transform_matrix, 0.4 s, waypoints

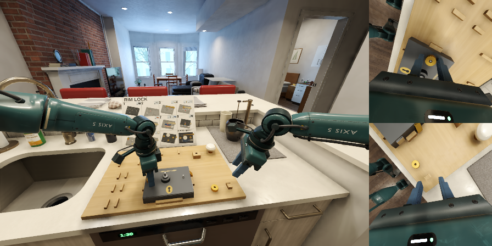R 452 -237 1025, 23 25 -94, 90 -42 11, 41. L 488 67 976, 0 -1 -100, 96 27 0, 34. Base. Camera 121 -12 1359, 90 -11 -41, -13 -99 0
right matrix: 0.368 0.901 0.228 0.452 0.872 -0.420 0.252 -0.237 0.323 0.106 -0.940 1.025; gripper: 0.041
left matrix: -0.269 0.963 0.001 0.488 0.963 0.269 -0.006 0.067 -0.006 -0.001 -1.000 0.976; gripper: 0.034
base: 0.000 0.000 0.000

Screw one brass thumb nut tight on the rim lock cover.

right matrix: 0.368 0.901 0.228 0.452 0.872 -0.420 0.252 -0.237 0.323 0.106 -0.940 1.024
left matrix: -0.271 0.963 0.000 0.488 0.963 0.271 -0.006 0.067 -0.006 -0.002 -1.000 0.976; gripper: 0.026
